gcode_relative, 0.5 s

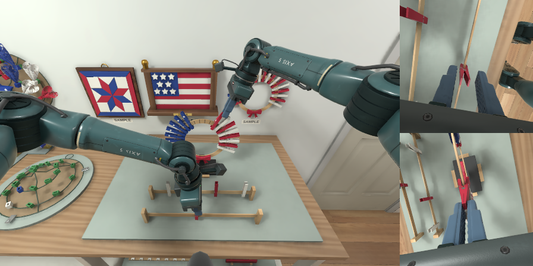R 621 -89 1148, 1 35 -94, 100 -2 0, 6. L 385 5 960, -1 -17 -99, -100 1 0, 28. Base. Camera 116 0 1435, 80 0 -60, 0 -100 0

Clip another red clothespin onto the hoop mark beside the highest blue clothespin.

T1 G91 G1 X-0.2 Y0.6 Z0.2 A0.1 B-0.1 C0.5 S27.7
T2 G91 G1 X0.5 Y-0.2 Z-0.1 A0.0 B0.0 C0.0 S0.0
